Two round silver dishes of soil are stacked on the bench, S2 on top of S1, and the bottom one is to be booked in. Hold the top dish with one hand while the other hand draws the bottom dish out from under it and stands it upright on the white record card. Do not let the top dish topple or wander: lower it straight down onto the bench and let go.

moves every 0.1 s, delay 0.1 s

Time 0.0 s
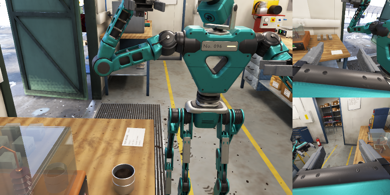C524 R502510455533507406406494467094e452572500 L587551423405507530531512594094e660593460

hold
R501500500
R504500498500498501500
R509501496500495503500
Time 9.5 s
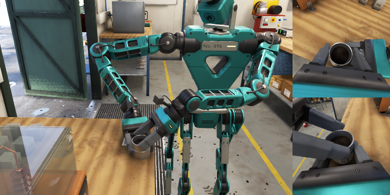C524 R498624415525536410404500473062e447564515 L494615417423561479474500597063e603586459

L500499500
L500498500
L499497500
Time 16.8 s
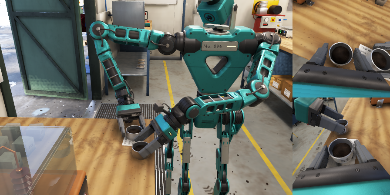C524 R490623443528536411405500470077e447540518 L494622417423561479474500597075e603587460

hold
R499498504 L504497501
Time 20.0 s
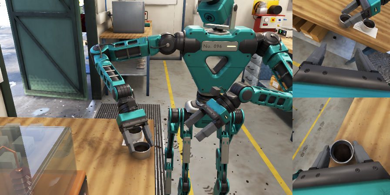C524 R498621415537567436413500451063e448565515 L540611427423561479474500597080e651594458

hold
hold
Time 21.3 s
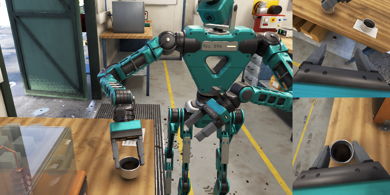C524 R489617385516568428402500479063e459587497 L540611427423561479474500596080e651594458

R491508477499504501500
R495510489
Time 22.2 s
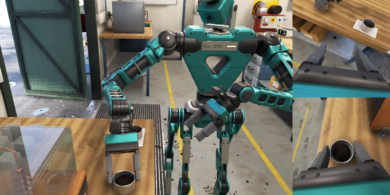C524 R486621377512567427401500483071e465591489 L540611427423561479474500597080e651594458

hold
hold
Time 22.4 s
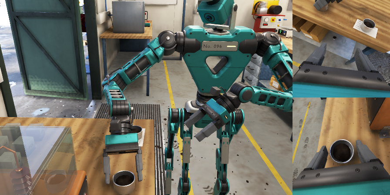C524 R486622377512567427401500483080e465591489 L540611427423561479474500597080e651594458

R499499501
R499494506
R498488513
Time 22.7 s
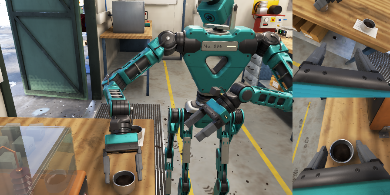C524 R486621377512567427401500483080e465591489 L540611427423561479474500597080e651594458

R497480521
R496474528
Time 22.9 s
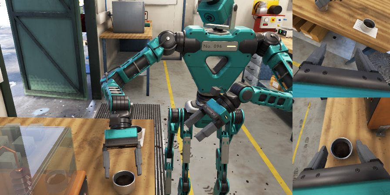C524 R486618381512567427401500483080e463590491 L540611427423561479474500597080e651594458

R496471531
R496472531
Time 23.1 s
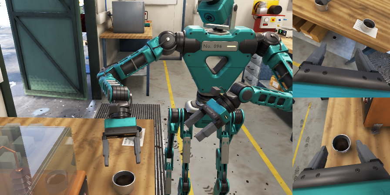C524 R484612387512567427401500484080e459586496 L540611427423561479474500597080e651594458

R497478524
R498485516
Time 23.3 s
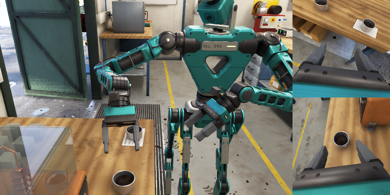C524 R483606394512567427401499484080e454580502 L540611427423561479474500597080e651594458

R499493507
hold
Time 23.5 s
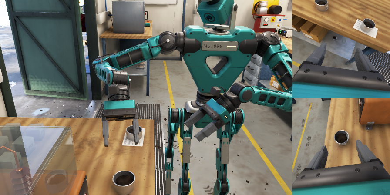C524 R483603397512567427401500484080e452576505 L540611427423561479474500597080e651594458

R500500500
hold
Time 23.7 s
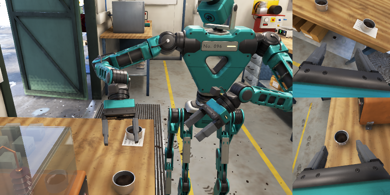C524 R483603397512567427401500483080e451576506 L540611427423561479474500597080e651594458

hold
hold
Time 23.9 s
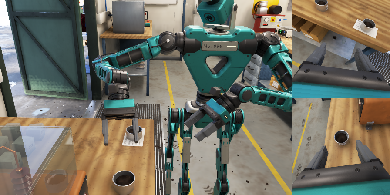C524 R483603397512567427401500483080e451576506 L540611427423561479474500597080e651594458

hold
hold
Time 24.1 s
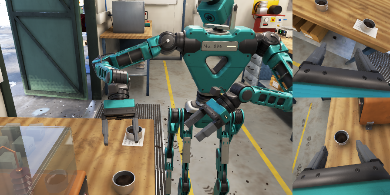C524 R483603397512567427401500483080e451576506 L540611427423561479474500597080e651594458

hold
hold
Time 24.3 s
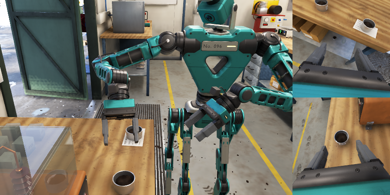C524 R483603397512567427401500483080e451576506 L540611427423561479474500597080e651594458

done
